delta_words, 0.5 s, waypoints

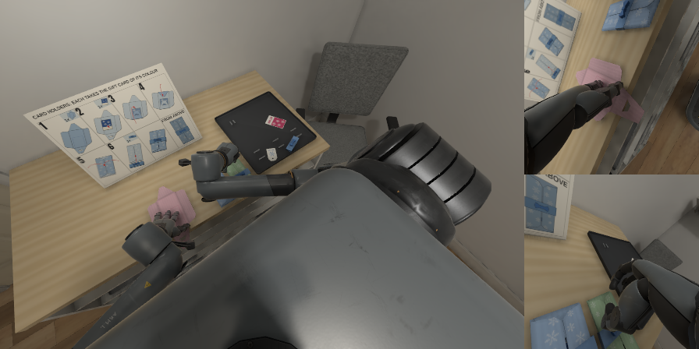R -129 616 366, 3 100 7, 29 -7 96, 14, tips 17 25 108, 26 67 109, 6 44 74, -13 40 67. L -304 646 77, -21 90 -38, 24 -33 -91, 47, tips 71 -87 87, 34 -146 93, 6 -156 98, -22 -148 93. Base. Camera 1529, 0 89 45, 100 0 0

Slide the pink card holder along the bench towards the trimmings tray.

R right 0 open 1t500500500i500501500m500500500r500500500 L right 22 down 3 away 1 tipnear 1 cw 1 close 1i500501501m500498495r500501500 B500500500
